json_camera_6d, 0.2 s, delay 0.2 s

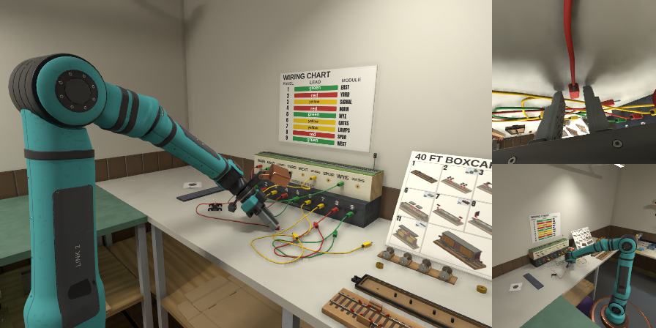R 92 199 950, 68 73 -3, 26 -21 94, 25. Camera 417, 0 -98 -21
{"arm": {"position": [0.092, 0.199, 0.950], "rotation": [-0.682, 0.652, 0.331, 0.260, -0.208, 0.943], "gripper": 0.025}}

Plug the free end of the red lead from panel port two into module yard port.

{"arm": {"position": [0.092, 0.199, 0.951], "rotation": [-0.682, 0.652, 0.332, 0.261, -0.207, 0.943], "gripper": 0.000}}
